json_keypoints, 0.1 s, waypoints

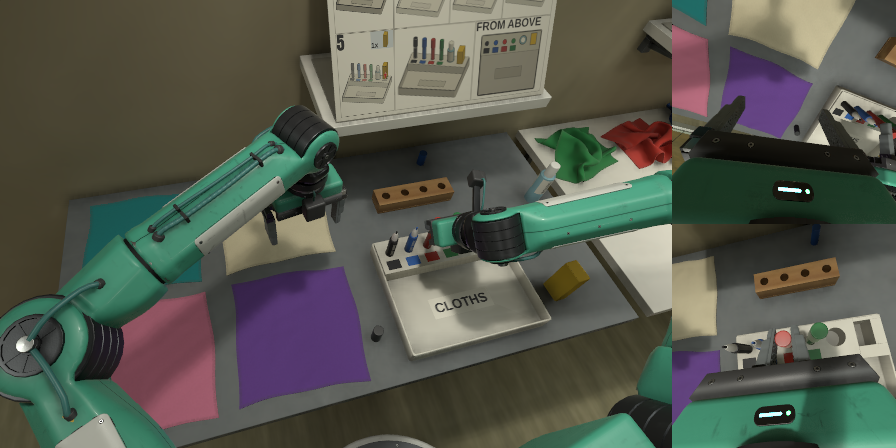R 540 -264 928, 64 -11 -76, -17 -99 -1, 20. L 590 10 1008, 0 0 -100, 0 -100 0, 110. Base. Camera 220 166 1601, 49 -29 -82, -43 -90 6
{"right": {"points": [463.4, -251.1, 1019.4, 543.5, -244.2, 928.1, 536.6, -283.8, 927.9]}, "left": {"points": [590.7, 10.0, 1128.3, 590.5, -54.8, 1008.2, 590.5, 75.2, 1008.4]}, "base": [0.0, 0.0, 0.000]}

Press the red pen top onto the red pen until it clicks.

{"right": {"points": [466.6, -252.1, 1013.1, 543.3, -254.9, 920.2, 539.8, -274.8, 920.1]}, "left": {"points": [591.5, 9.9, 1127.7, 591.4, -55.0, 1007.7, 591.4, 75.0, 1007.7]}, "base": [-0.3, 0.0, 0.000]}
